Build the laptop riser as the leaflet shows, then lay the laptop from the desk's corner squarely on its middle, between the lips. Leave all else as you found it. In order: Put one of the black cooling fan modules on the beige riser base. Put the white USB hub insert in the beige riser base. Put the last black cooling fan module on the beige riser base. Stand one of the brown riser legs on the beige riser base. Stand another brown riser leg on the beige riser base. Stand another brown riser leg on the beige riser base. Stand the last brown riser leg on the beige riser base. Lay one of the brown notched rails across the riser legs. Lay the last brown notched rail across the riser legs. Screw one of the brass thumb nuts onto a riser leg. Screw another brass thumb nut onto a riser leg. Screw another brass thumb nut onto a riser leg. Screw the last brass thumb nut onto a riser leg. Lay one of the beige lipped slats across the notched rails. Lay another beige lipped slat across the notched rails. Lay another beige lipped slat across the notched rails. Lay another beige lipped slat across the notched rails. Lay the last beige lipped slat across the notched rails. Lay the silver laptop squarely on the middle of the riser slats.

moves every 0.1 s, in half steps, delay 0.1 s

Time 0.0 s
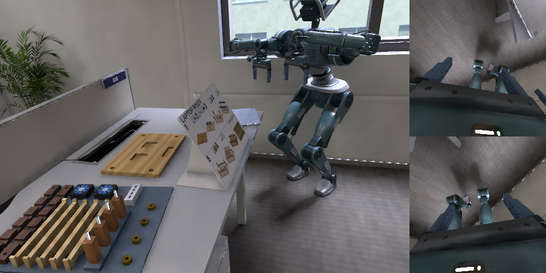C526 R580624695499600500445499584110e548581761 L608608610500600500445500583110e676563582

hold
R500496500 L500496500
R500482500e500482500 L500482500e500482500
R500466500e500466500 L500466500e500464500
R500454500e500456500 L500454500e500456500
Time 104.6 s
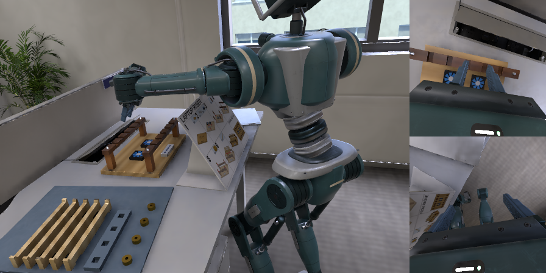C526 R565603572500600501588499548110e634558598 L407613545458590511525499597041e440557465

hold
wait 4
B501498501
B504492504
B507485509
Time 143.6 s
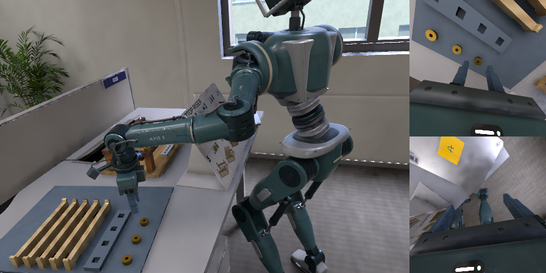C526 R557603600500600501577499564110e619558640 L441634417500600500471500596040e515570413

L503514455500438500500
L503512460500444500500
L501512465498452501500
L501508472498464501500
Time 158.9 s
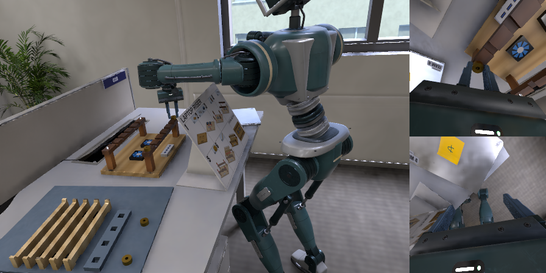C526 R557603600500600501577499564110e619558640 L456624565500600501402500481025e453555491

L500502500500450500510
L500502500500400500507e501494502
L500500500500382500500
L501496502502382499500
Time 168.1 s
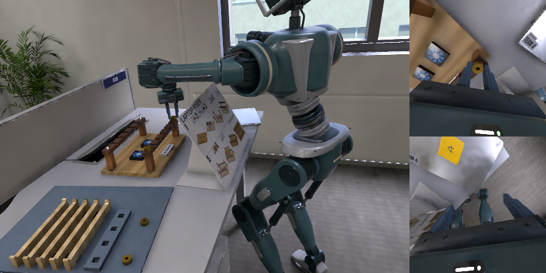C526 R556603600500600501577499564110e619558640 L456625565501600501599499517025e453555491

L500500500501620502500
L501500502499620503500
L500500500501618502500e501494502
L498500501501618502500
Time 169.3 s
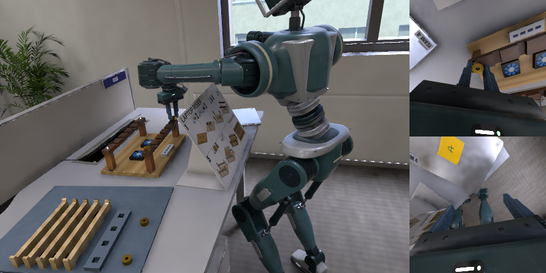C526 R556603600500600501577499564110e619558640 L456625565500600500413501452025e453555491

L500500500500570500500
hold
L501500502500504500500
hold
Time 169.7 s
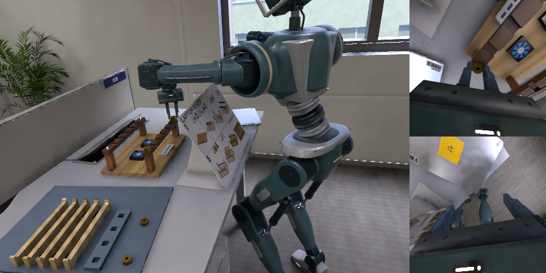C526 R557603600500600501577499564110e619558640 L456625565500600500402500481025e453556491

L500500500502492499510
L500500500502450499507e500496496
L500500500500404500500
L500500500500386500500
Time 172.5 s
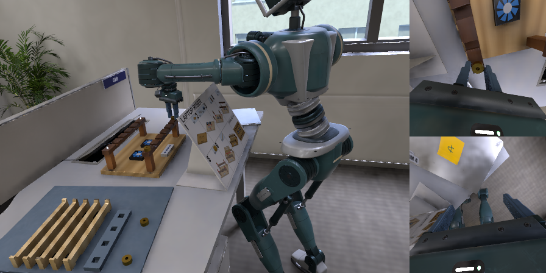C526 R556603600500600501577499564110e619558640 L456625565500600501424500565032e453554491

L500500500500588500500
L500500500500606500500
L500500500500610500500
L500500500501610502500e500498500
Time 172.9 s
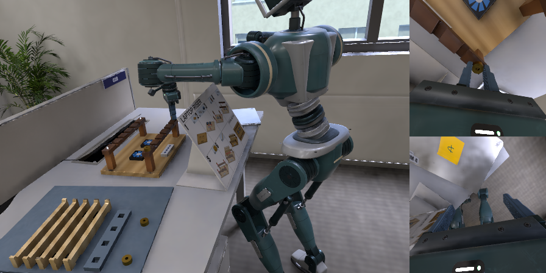C526 R556603600500600501577499564110e619559640 L456625565501600501488499599025e453555491

L500500500501608502500
L500500500500608500500
L500500500500610500500e500498500
L500500500501610502500
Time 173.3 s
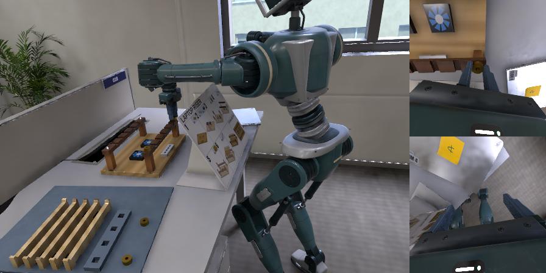C526 R556603600500600501577499564110e619558640 L456625565501600501565499576025e453554491

L501500502501610502500
L500500500500608500500
L500500500500608500500e500500504
L500500500501610502500
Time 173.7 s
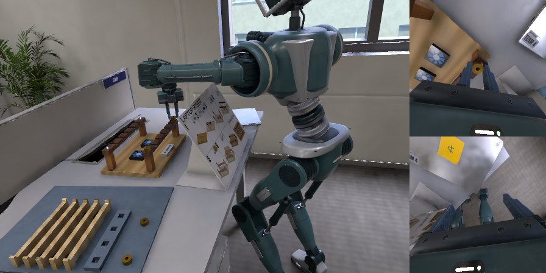C526 R556603600500600501577499564110e619558640 L456625565501600501600499504025e453555491

L500500500501610502500
L500500500501608502500e500500500
L500500500501608502500
L500500500501610502500
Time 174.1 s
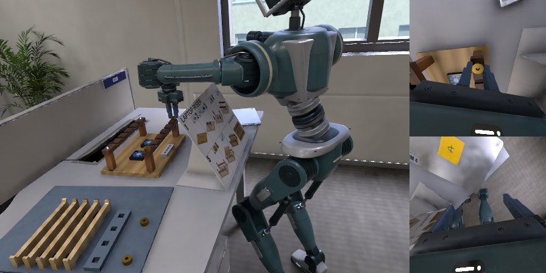C526 R556603600500600501577499564110e619558640 L456625565501600501578500437025e453555491

L500500500501610502500e500500500
L498500501501608502500
L498500501501602502500
L498500501501564502500
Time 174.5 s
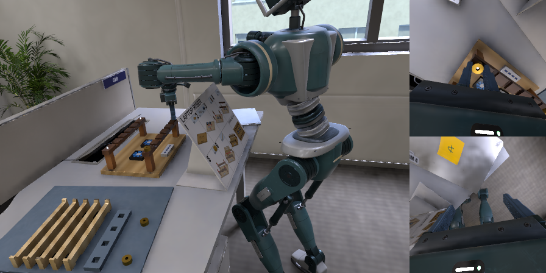C526 R557603600500600501577499564110e619558640 L456625565501600500498500400025e453556491

hold
hold
hold
L500500500500530500500e501492502
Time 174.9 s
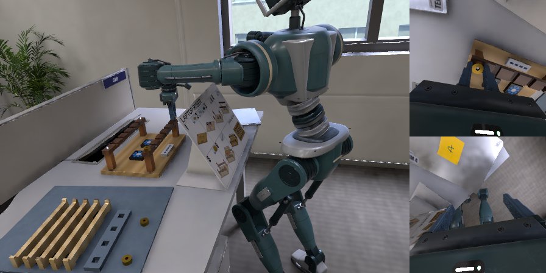C526 R557603600500600501577499564110e619558640 L456625565500600500488500401025e453556491

L500500500500554500500
L500500500501538502500
hold
L500500500502502499500
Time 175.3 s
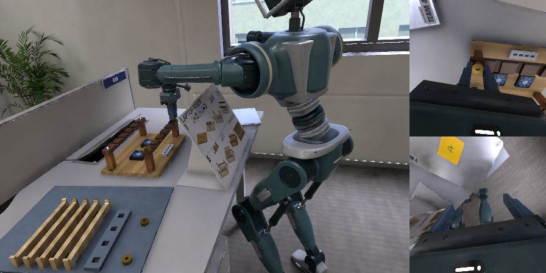C526 R557603600500600501577499564110e619559640 L456625565500600500463500407025e453555491

hold
hold
L500500500500528500500
L500500500500554500500
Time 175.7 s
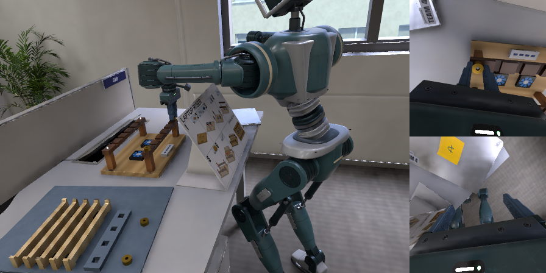C526 R557603600500600501577499564110e619559640 L456625565500600501455501411025e453555491

L500500500500540500500
hold
hold
L500500500500528500500
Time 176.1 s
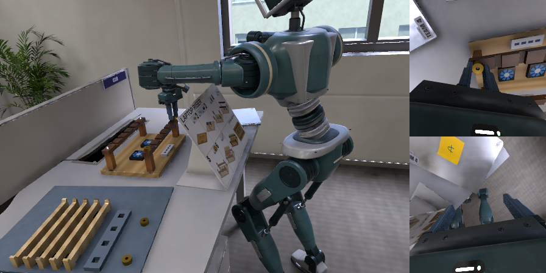C526 R557603600500600501577499564110e619559640 L456625565500600501440501420024e453556491

L500500500500552500500
L500500500500538500500e500494500
hold
hold
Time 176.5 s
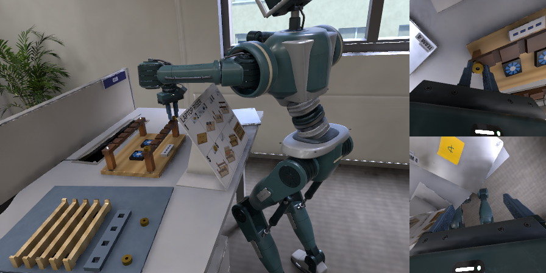C526 R556603600500600501577499564110e619558640 L456625565501600500422501437024e453556491

hold
L500500500500532500500
L500500500501556502500
L500500500501540502500
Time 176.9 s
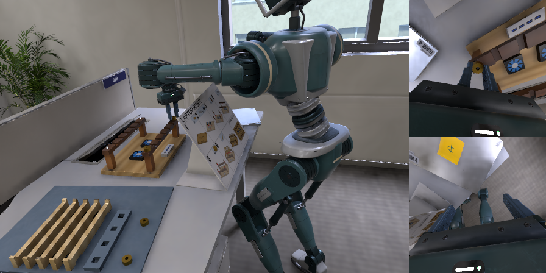C526 R556603600500600501577499564110e619558640 L456625565500600501411501454024e453555491

L500500500500516500500
hold
hold
L500500500500502500513
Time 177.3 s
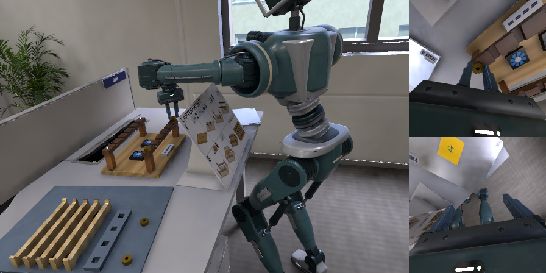C526 R557603600500600501577499564110e619558640 L456625565500600501409501459024e453556491

hold
hold
L500500500500502500500
L500496500
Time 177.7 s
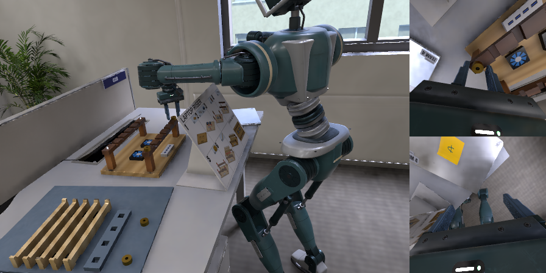C526 R557603600500600501577499564110e619558640 L456625565500600501408501460037e453556491

L501480497500498500500
L500460488500492500503
L498456467500476500500
L495464441500456500500
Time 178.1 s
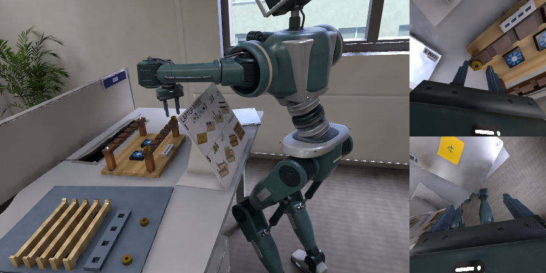C526 R557603600500600501577499564110e619558640 L456619563500600501410501456040e453554489

L492480424500444500500e508492427
L491496418500438500500e513496420
L492504415500436500500
L491504414499436498500
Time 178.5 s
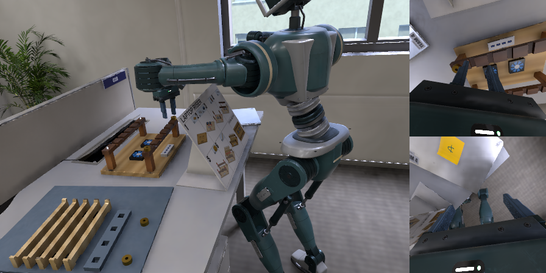C526 R557603600500600501577499564110e619558640 L454616546500600501437501422040e455553474

L491504414499436498500
L492504415500436500500
L494504414500436500500
L494502414497436499500
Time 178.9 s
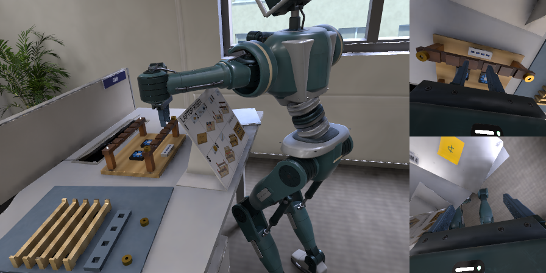C526 R556603600500600501577499564110e619558640 L452617525500600502488501401040e463557450

L492502415497436499500
L492504415500436500500
L493504413500436500500
L494502414499436498500e559520442
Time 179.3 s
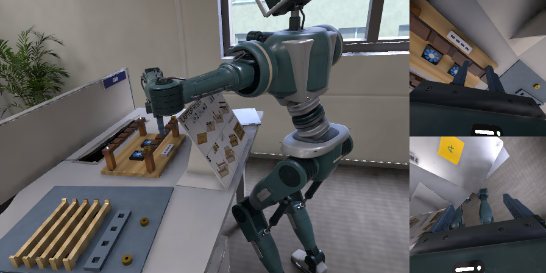C526 R556603600500600501577499564110e619558640 L450617508500600501531501405040e471560438

L492502415499436498500e559524449
L492506415500436500500
L494508414498436501500
L492508415498438501500
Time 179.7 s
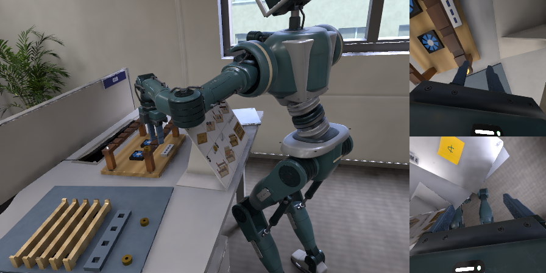C526 R557603600500600501577499564110e619558640 L448618487500600500576501436040e488565424

L492510415500438500500
L494512414499436498500e556516473
L492514415499436498500
L492518415500436500500
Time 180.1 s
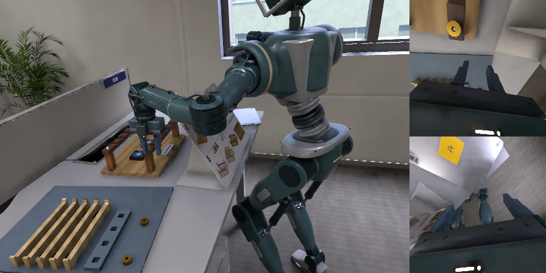C526 R557603600500600501577499564110e619558640 L447621471500600500596500473040e498567418

L494518414500436500500e549512484
L492518415500436500500
L492518415500436500500
L494518414498438501500
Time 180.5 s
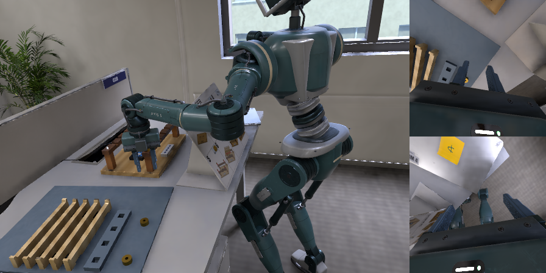C526 R556603600500600501577499564110e619558640 L444625450500600501596500528040e511569414

L494518414498438501500e525510495
L492518415500436500500e521514497
L493518417500436500500e515510498
L493518417500436500500e509508500
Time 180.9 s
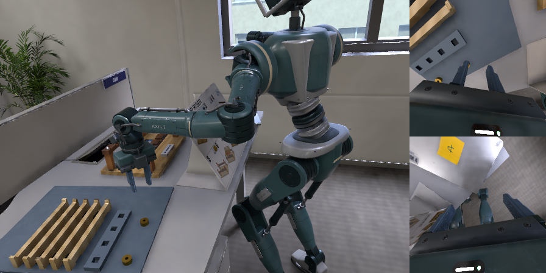C526 R556603600500600501577499564110e619558640 L443629431500600500571500570040e516571413

L493518417500436500500e503510501
L492516415500436500500e501510502
L492516415499438498500e493508504
L493518417499438498500
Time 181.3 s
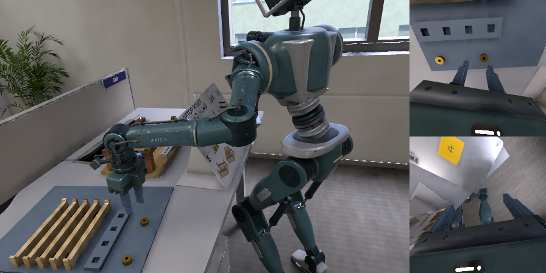C526 R556603600500600501577499564110e619558640 L441633412500600501530499595040e515574414

L493520417498436501500
L493518417498438501500
L492514424500444500500
L494512435500450500500
